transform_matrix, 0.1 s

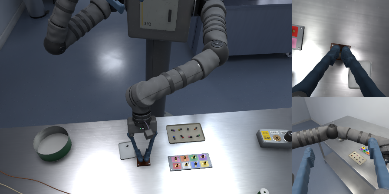R 336 -75 1333, 36 90 -25, 93 -36 7, 124. L 729 36 931, 38 10 -92, 25 -97 0, 4. Camera 1153 109 1705, -68 -11 -72, -16 99 1
right matrix: 0.023 0.931 0.365 0.336 0.261 -0.358 0.896 -0.075 0.965 0.075 -0.251 1.333; gripper: 0.124
left matrix: 0.892 0.254 0.375 0.729 0.234 -0.967 0.100 0.036 0.388 -0.002 -0.922 0.931; gripper: 0.004

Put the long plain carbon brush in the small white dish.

left matrix: 0.891 0.255 0.375 0.729 0.235 -0.967 0.100 0.036 0.388 -0.001 -0.922 0.934; gripper: 0.000
